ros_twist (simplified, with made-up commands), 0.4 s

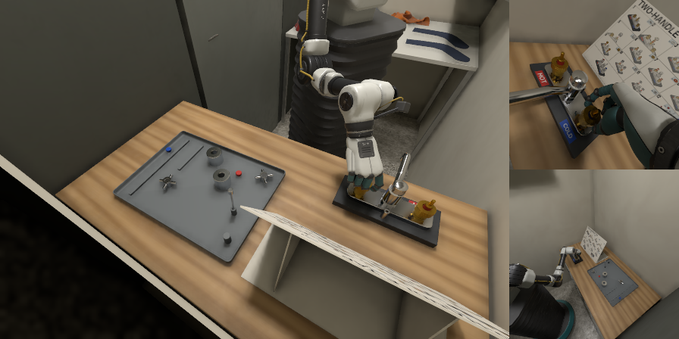R 553 -316 78, 4 11 -99, 95 -33 0, 13, tips -4 26 125, 34 65 125, 6 44 70, -10 40 63, -22 40 57. Base. Camera 804 -705 589, -61 20 -76, 36 93 -4

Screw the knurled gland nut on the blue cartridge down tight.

twist: {linear: {x: 0.000, y: 0.000, z: 0.000}, angular: {x: 0.00, y: 0.00, z: 0.00}}
gripper: {position: 0.000}
thumb: {thumb_x: 0.020, thumb_y: 0.010, thumb_z: 0.000}
index: {index_x: -0.013, index_y: -0.011, index_z: -0.004}
middle: {middle_x: 0.000, middle_y: 0.000, middle_z: 0.000}
ring: {ring_x: 0.000, ring_y: 0.000, ring_z: 0.000}
little: {little_x: 0.000, little_y: 0.000, little_z: 0.000}
cmd_vel: {linear: {x: 0.000, y: 0.000}, angular: {z: 0.000}}
